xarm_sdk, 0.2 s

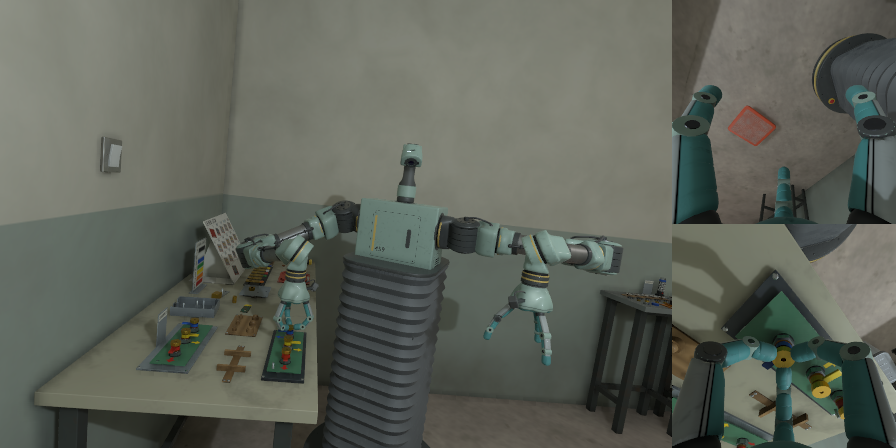R 396 -189 44, 0 0 -100, 67 74 0, 19, tips 0 -18 131, 14 8 132, -16 9 132. L 301 423 150, 0 0 -100, 7 -100 0, 142, tips 0 82 147, 71 -41 147, -71 -41 147. Base. Camera 1314 367 488, -89 -43 -11, -44 89 11
right.set_servo_cartesian([396.1, -188.7, 44.4, 180.0, -0.3, 137.9])
right.set_gripper_position(112)
right.move_thumb(0.0, -17.5, 131.4)
right.move_index(14.4, 8.4, 131.5)
right.move_middle(-15.7, 8.7, 131.9)
left.set_servo_cartesian([301.4, 422.6, 150.3, 179.8, -0.1, 4.2])
left.set_gripper_position(850)
left.move_thumb(0.0, 82.0, 146.6)
left.move_index(71.1, -41.1, 146.5)
left.move_middle(-71.1, -41.0, 146.5)
base.move(0.0, 0.0, 0.0)

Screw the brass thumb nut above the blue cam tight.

right.set_servo_cartesian([396.7, -189.3, 43.4, 180.0, -0.3, 136.7])
right.set_gripper_position(98)
right.move_thumb(0.0, -18.5, 131.5)
right.move_index(15.5, 8.4, 131.6)
right.move_middle(-16.7, 8.7, 131.9)
left.set_servo_cartesian([301.5, 422.4, 150.4, 179.8, -0.1, 4.2])
base.move(-0.1, -0.1, 0.0)
